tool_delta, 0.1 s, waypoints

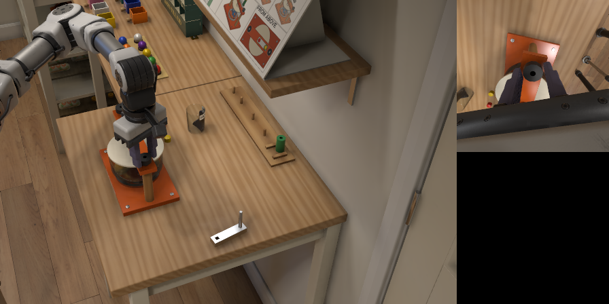R -173 876 951, 0 100 0, -66 0 -75, 35. Base. Camera 1028, 1 67 74, 100 -2 0

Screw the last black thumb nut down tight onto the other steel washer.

R500499500500500498500 B500500500
